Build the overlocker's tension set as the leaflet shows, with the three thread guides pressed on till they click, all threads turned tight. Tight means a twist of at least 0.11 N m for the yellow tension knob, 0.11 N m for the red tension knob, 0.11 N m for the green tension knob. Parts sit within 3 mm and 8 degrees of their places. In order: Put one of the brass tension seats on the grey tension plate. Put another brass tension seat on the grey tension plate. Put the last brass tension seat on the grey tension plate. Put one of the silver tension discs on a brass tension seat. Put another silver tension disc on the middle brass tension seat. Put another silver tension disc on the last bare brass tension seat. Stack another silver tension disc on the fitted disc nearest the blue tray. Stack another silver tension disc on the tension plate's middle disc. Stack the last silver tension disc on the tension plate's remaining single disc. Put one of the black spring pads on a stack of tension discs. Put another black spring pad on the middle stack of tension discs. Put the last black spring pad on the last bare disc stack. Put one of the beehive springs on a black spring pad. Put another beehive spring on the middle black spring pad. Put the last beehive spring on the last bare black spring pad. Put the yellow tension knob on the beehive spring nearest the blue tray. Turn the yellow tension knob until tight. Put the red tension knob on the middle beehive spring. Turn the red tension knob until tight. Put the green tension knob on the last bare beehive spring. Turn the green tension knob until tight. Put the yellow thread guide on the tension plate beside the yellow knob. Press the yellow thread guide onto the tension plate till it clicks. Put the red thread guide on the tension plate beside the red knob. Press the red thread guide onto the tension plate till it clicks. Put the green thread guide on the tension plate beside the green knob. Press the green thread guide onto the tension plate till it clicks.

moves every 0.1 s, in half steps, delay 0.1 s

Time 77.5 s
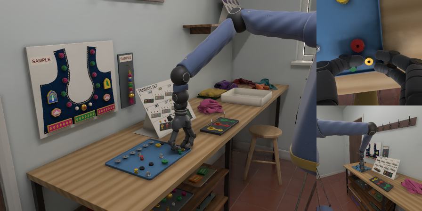C515 R524641569500600500574499567022t500477659i515521660m485522661e601491612

Rt500505500i500496500m500495500
Rt500506500i500495500
Ri500495500m500494499
Rt500504500i500495500m500494500
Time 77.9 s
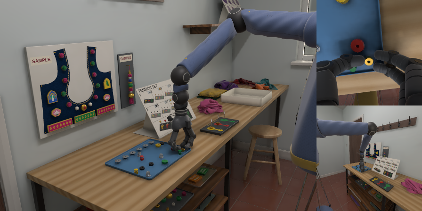C515 R524641569500600500574500567016t500480659i515518660m485519661e601492612

Rt500498500i500495500m500499500
Ri500495500
Ri500495500
Ri500495500
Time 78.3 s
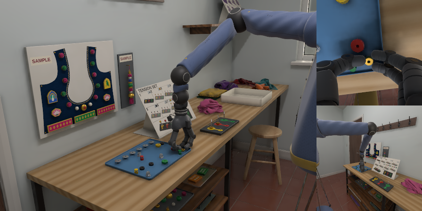C515 R524641569500600500575500567012t500480659i515513660m485517661e601491612

Rt500501499i500498500m500499499
Rt500504499i500500499m500497499
Rt500504500i500498500m500496500
Rt500501500i500499500m500499500
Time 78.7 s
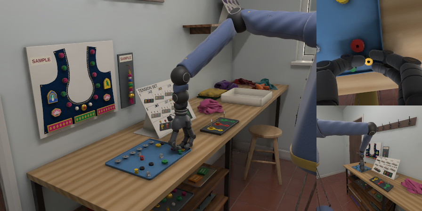C515 R524641569500600500575500567009t500481659i515509660m485516660e601492612

Rt500502498i500498499m500497498
Ri500499499
R500496496t500504499i500498500m500496498
R500486496
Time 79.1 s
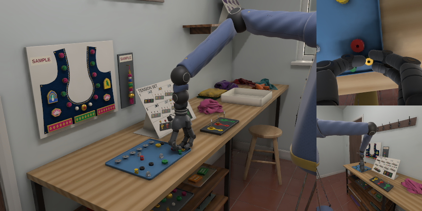C515 R524641569500600500575500567008t500481658i515508659m485516661e601492612

R500474498i500499500
R502462498500504500500t500503498
R504450500500510500500
R511440511500518500500
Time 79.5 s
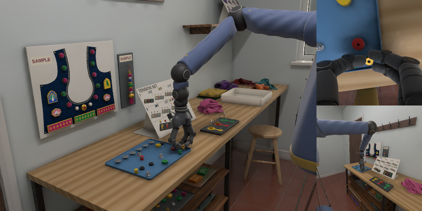C515 R525636569500600500575500566007t500482659i515506659m485517661e602489612

R522438528500528500500e547468516
R536444547500540500500e564474523
R549456562500550500500e580488531
R558470575500558500500e590502533
